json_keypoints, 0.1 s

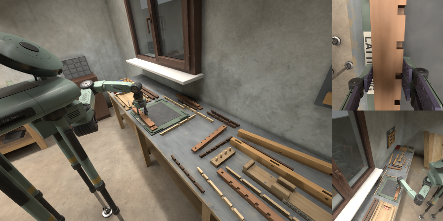R 627 -33 40, 2 4 -100, 93 -36 0, 44. Base. Camera -32 -827 672, 66 55 -52, 58 -81 -12
{"arm": {"points": [625.0, -37.0, 159.7, 597.6, -21.0, 39.7, 656.8, -44.1, 39.9]}, "base": [0.0, 0.0, 0.000]}

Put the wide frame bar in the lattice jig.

{"arm": {"points": [624.1, -39.0, 157.7, 601.2, -24.8, 37.7, 651.4, -44.4, 37.9]}}
